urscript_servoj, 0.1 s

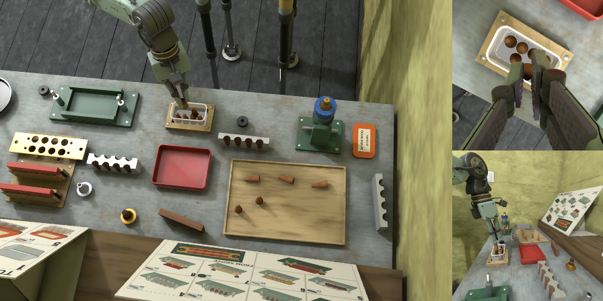R joints 78 90 -60 130 104 -98 -158, 595 -51 103, 22 15 -96, 55 -83 0, 7. Torso joints 535. Camera 1135 264 1130, -37 -15 -92, -21 97 -8
servoj([1.3537, 1.5780, -1.0483, 2.2761, 1.8230, -1.7064, -2.7582])
rq_move(240)
set_torso([0.535])

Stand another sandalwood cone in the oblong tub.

servoj([1.3655, 1.5364, -1.0975, 2.3087, 1.7681, -1.6897, -2.7593])
